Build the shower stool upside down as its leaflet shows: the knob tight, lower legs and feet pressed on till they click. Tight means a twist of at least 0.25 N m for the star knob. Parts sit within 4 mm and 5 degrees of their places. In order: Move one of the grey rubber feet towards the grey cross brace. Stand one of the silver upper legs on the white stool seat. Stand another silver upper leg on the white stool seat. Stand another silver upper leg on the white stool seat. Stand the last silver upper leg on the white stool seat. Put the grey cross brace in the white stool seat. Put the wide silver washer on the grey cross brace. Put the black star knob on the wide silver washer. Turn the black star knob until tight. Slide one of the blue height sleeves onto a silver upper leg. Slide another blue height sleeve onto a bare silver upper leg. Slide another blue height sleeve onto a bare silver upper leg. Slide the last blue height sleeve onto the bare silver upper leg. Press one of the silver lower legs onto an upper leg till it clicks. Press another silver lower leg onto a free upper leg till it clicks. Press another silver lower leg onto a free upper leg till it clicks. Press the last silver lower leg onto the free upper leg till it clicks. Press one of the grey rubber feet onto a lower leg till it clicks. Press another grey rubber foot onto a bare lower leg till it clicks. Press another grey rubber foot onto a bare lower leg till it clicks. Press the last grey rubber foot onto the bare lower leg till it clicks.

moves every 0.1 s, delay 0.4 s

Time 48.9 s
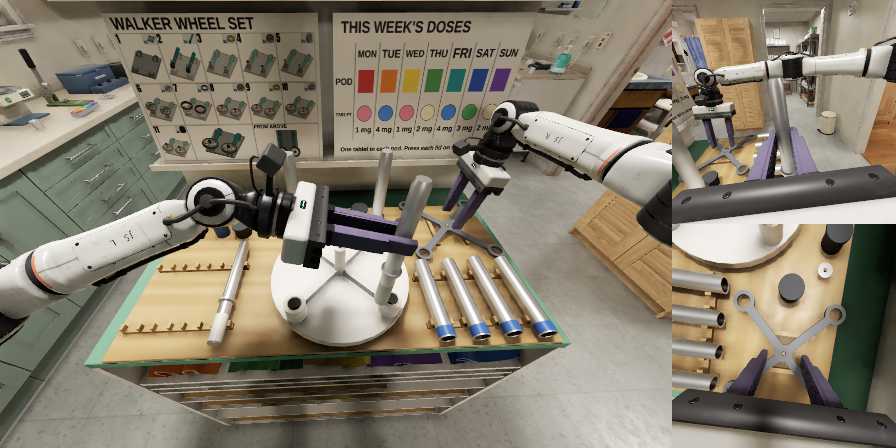C544 R581612370488599500496500600060e599540295 L531565307598519494495494400024e399569278 E497544

L500500500
hold
hold
hold
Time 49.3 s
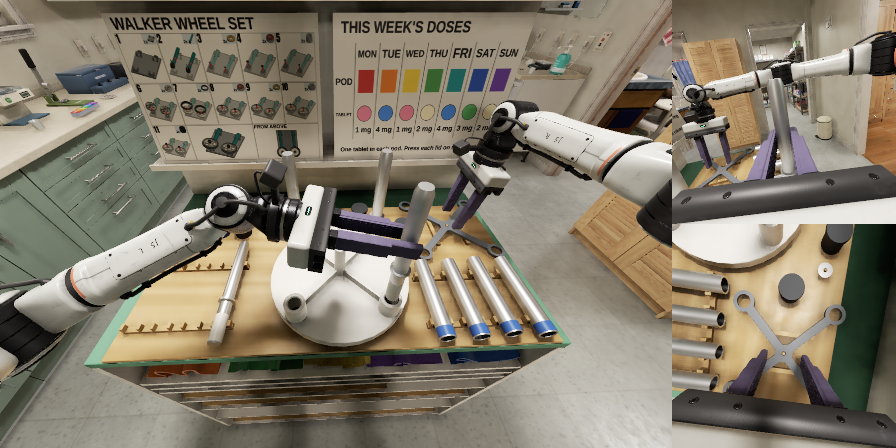C544 R581612370488599500496500600060e599540295 L532566307598514489489500401024e402574277 E497544

L500502500
L500504500
L500507500
L500510500
L500515500
L500518500
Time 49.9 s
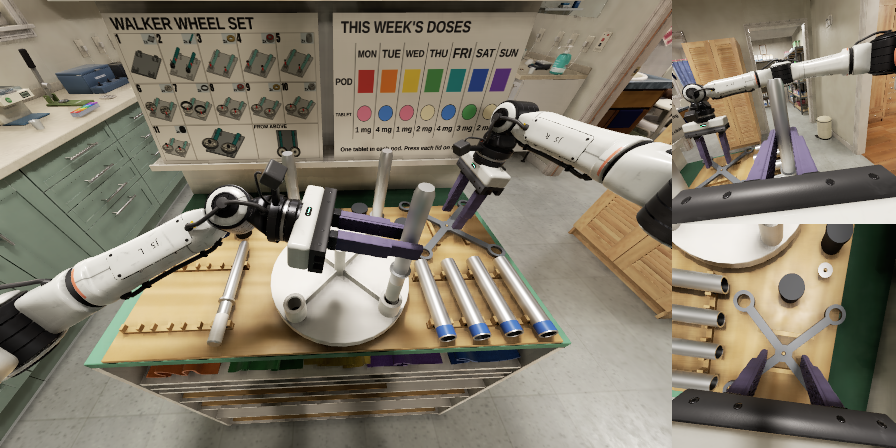C544 R581612370488599500496500600060e599540295 L532567307598514489489500401024e402574277 E497544

L500518500
L500516500
L500511500
L500506500
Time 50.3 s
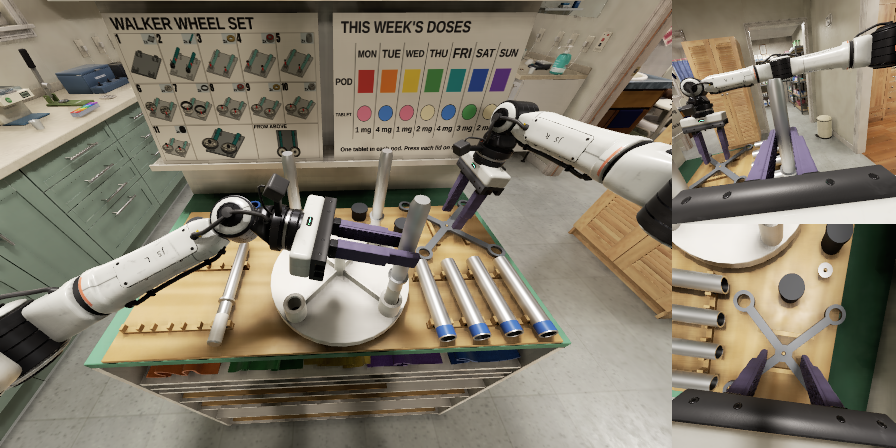C544 R581612370488599500496500600060e599540295 L532572307598514489489500401024e403577275 E497544

hold
L500501500
hold
hold
